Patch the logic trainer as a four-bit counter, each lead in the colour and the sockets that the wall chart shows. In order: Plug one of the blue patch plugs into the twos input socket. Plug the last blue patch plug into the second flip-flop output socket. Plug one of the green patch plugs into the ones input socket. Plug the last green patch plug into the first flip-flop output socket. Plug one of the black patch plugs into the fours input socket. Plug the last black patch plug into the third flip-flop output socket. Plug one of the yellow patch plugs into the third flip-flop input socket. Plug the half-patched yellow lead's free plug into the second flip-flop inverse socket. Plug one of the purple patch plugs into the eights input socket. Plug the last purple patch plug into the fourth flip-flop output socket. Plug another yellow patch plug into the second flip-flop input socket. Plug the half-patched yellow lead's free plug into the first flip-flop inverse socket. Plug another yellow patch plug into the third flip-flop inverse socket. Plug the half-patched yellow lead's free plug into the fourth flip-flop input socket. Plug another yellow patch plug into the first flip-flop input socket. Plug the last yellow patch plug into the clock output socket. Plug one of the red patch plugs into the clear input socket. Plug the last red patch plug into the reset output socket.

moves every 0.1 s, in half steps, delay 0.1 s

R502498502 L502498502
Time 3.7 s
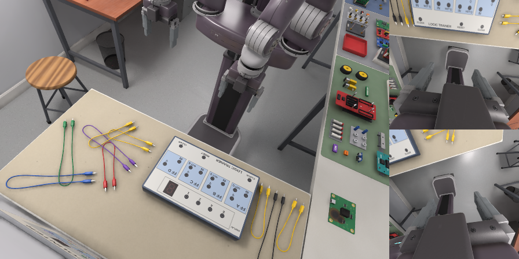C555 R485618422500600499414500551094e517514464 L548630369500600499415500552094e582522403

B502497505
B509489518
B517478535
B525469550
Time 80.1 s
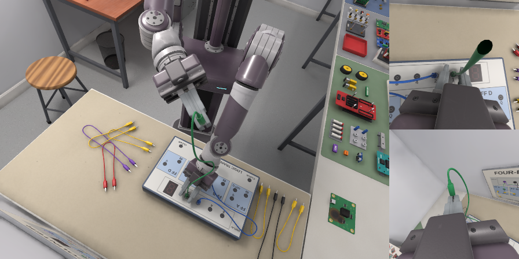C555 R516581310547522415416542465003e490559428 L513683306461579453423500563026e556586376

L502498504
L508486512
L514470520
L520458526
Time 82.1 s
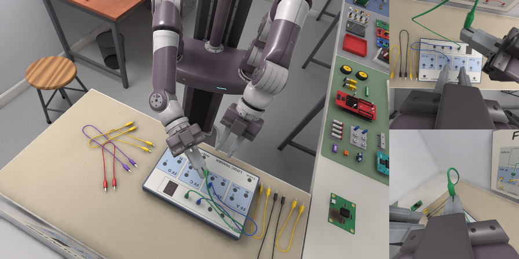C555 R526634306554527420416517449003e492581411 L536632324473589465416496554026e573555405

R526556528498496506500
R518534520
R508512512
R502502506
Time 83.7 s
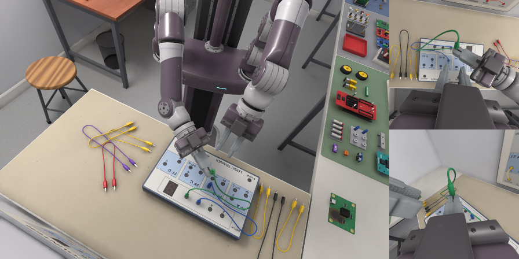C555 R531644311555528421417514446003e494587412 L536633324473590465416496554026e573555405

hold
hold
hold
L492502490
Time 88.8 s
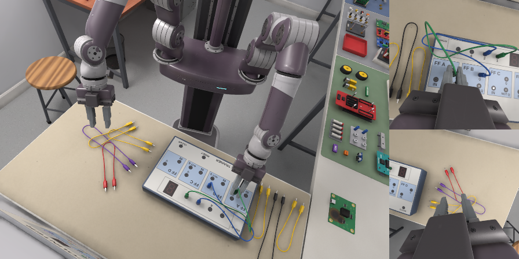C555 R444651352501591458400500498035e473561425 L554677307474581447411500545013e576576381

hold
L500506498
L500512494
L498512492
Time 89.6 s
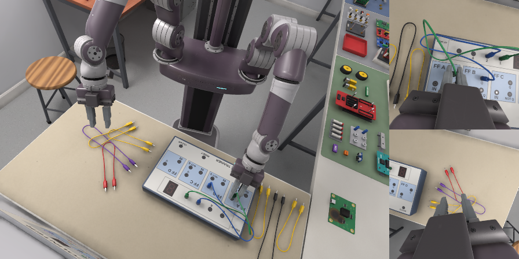C555 R444651352500591458400500498035e473561425 L554680304473581447411500545013e576579379

L502514504
L500512502
hold
hold
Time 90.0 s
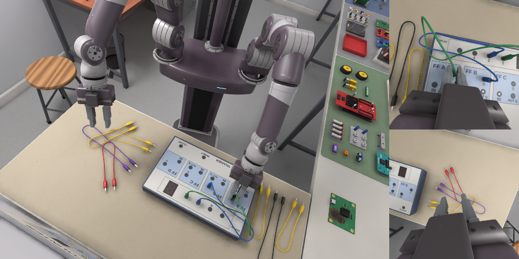C555 R444651352500591458400500498035e473561425 L554682304474581447411500545013e576581378

L500514502
L500524500
L500526500
L500526500
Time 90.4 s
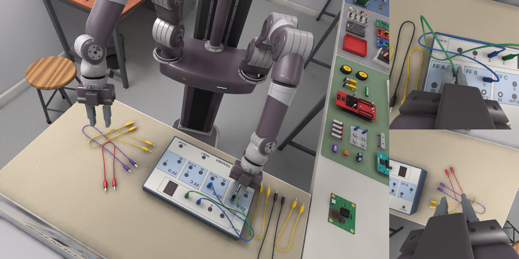C555 R444651352500591458400500498035e473561425 L554683304473580446411501545013e576583378

L500520500
hold
hold
L500508502
L502500504
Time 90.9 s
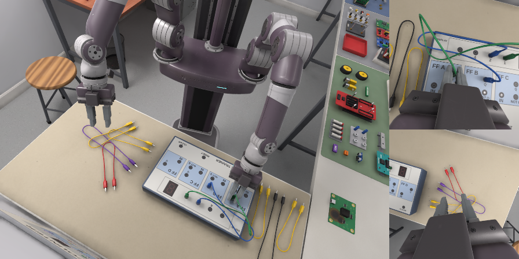C555 R444651352500591458400500498035e473561425 L554683304473580446411500545013e576584378

L502498504
hold
hold
hold
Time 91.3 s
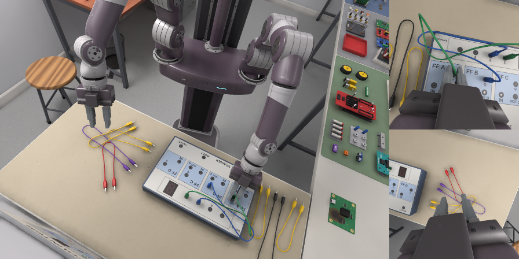C555 R444651352500591458400500498035e473561425 L554683304473580447411500545013e576583378

hold
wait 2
L502496506
hold
hold
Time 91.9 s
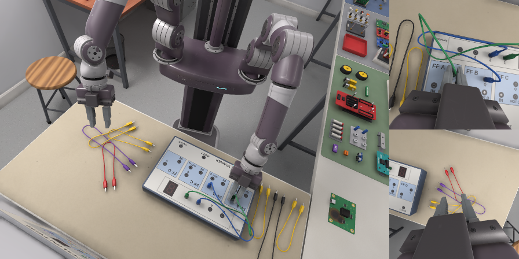C555 R444651352500591458400500498035e473561425 L554683304473580447411500545013e576583378

hold
L502496506500500500512
hold
L502500504
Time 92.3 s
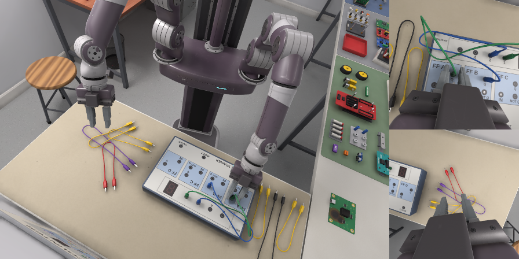C555 R444651352500591458400500498035e473560425 L554683305473580447411500545025e576583379

hold
L502494506
L506480516
L512468524
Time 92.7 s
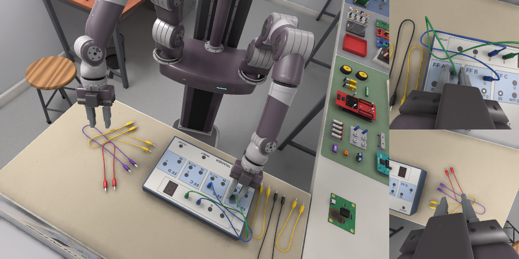C555 R444651352500591458400500498035e473561425 L554682305473580447411500545025e576582379

L514460530
L514454530
L514450528
L516440530
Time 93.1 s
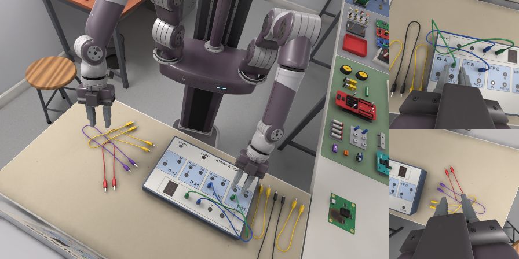C555 R444651352500591458400500498035e473561425 L557673311473580447411500545025e578575385

L516424532
L516418532
L514424530
L512438524
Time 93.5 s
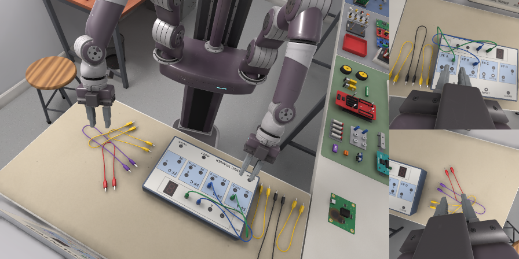C555 R444651352500591458400500498035e473561425 L560659317473580447411500545025e580562395

L508456518
L506474512
L502490506
hold
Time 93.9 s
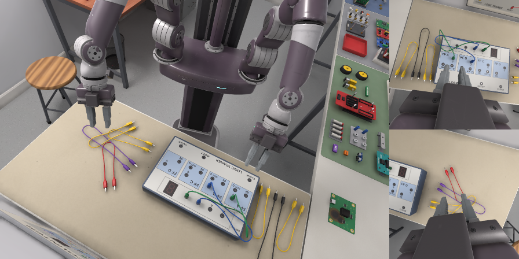C555 R444651352500591458400500498035e473561425 L562649321473581447411500545025e581556403

hold
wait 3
L500498500
hold
hold
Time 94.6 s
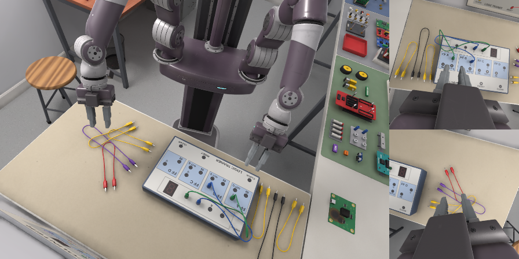C555 R444651352500591458400500498035e473561425 L562649321473581447411500545025e581556403

hold
B500504500
B500515499
B500530499
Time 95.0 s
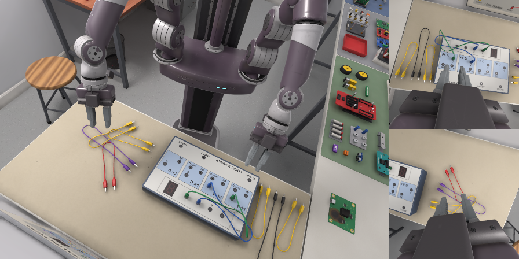C555 R444652352501591458400500498035e474561425 L562649320474581447411500545025e582556402

B499544498
B499553498
B499555498
B500551498
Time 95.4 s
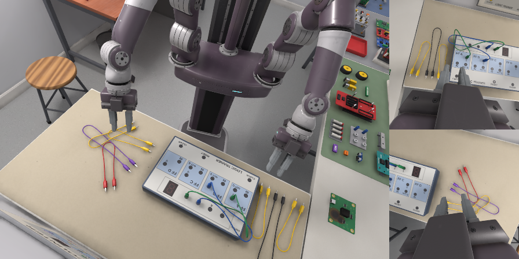C555 R464651348500591458400499499035e491560422 L582649316473581447411500546025e599556399

B500542498
B500528498
B500512499
hold
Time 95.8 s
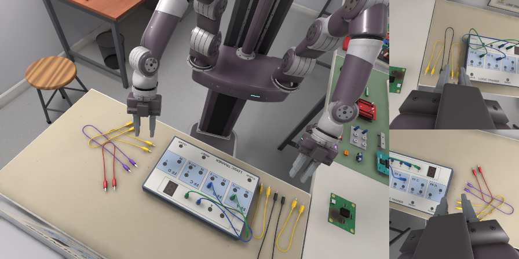C555 R480651346499591458400499499035e508561419 L597650313472581448411500546025e616556395

hold
hold
hold
hold
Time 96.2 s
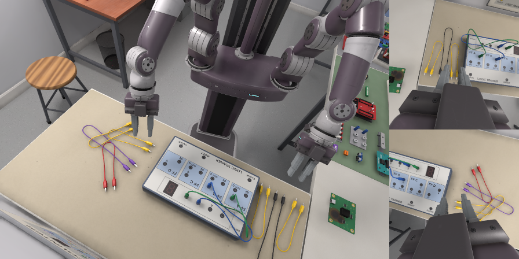C555 R477652346500591458400500500035e509561419 L595649314473581448411500546025e617556395

hold
hold
hold
L506514506510500496514
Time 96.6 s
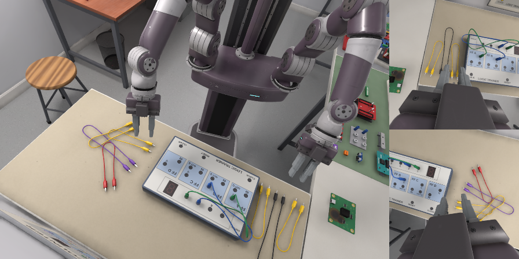C555 R478651346500591458400500499035e509561419 L596649313473581448411500546025e617556395

L512532510522500490500
L520552512534500484500
L528568516544498478500
L536582520552498472500
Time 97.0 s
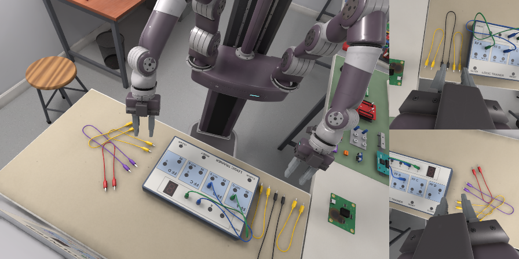C555 R478651346500591458400500499035e509561419 L598656315478589461411499546039e616559389

L540590524556496470500
L530590520542496476500
L516582512522498488500
L506564506510500496500
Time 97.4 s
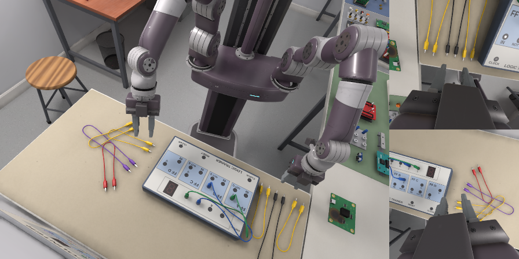C555 R478651346500591458400500499035e509561419 L606675318498600496410500544039e613571372

L504546504
L500522504
L500506502
hold
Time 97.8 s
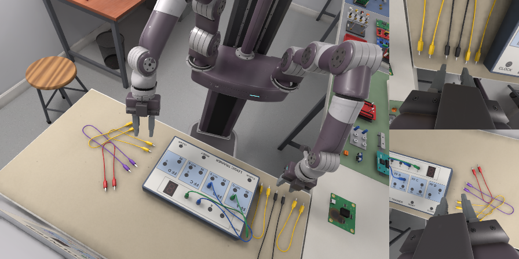C555 R478651346500591458400500499035e509560419 L606686319500600501410500544039e612578366

hold
L498514502498500500481
L494530502
L494538502500498498500
L496538500
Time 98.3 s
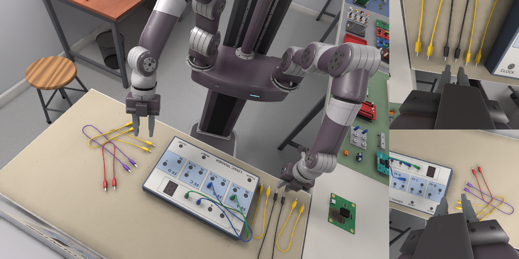C555 R478651346500591458400500499035e509561419 L606689319500600500410500544020e612580365

L498534500
L500528504
L500524504
L500522502
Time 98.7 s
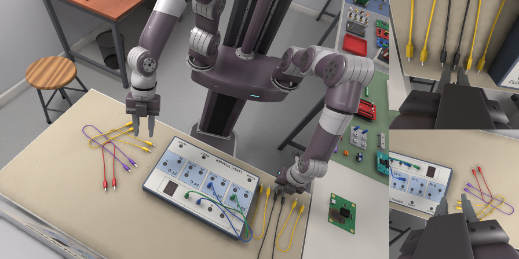C555 R478651346500591458400500499035e509560419 L605697319501600500410501543020e611585361

L500512500
L500506500
hold
hold
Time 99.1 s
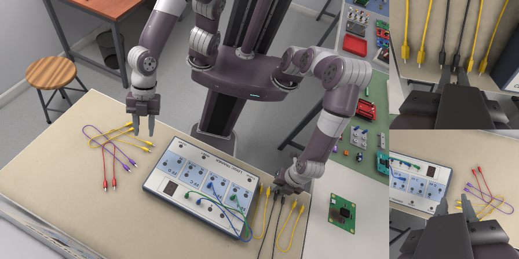C555 R478651346500591458400500499035e509561419 L605700319500600500410501543020e611587360

R516502490498500500540 L500506500500500500481
R534504480496498500540
R556506468496496500540
R574508456494496500540 L504502500
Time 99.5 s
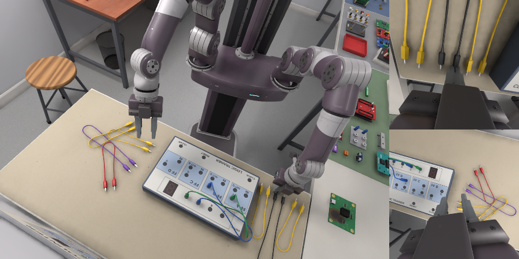C555 R482652344500590457400500499035e510561418 L605700319500600500410501543003e610587360

R590512446492494500540 L502486500
R600514442490494498540 L502464500
R602512442488494498532 L502438500498500502500
R604510440488494498500 L500420500494500504500
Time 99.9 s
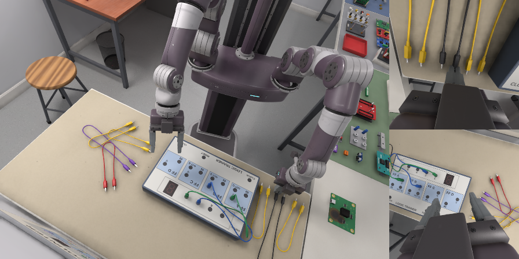C555 R500655332502588452400500495075e515562413 L605697318500600500410501543003e611584362

R604512440488494498500 L498408494486498508500
R600512440488492498500 L496400486476498514500
R592510444490494500500 L494388480464498520500
R582508452492494500500 L492378476458500522500
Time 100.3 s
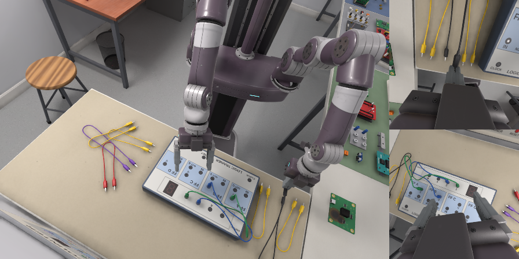C555 R521658319505584446400500491090e523566404 L604678317494599489409500542003e613571372

R562504466492496498500 L492374476458498524500
R542502476494498498500 L492372476458496524500
R522500488 L494372478462494522500
R506498496498498500500 L494372478466494522500
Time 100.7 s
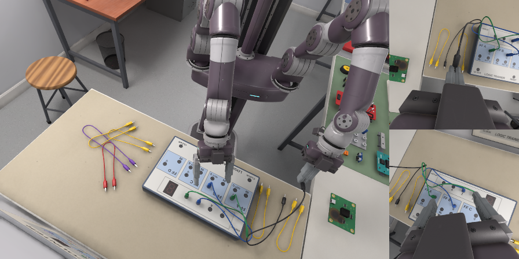C555 R535660312507582443401500488090e528569398 L603651312478588458409497541003e618558391

L494370478470492522500
L492372478476490522500
R500498502 L492370474478490524500
L494370472478492524500
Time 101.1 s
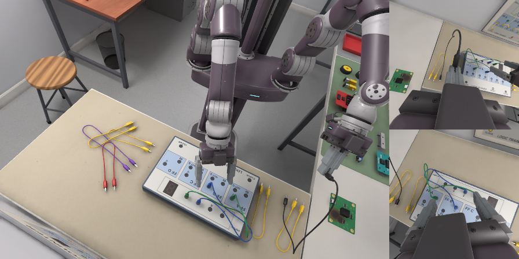C555 R536660311507581442401500487090e529570398 L602623307469572439407491537003e620552405

L494370472478492524500
L494370474478492524500
L490374478478494524500
L486382482480496524500
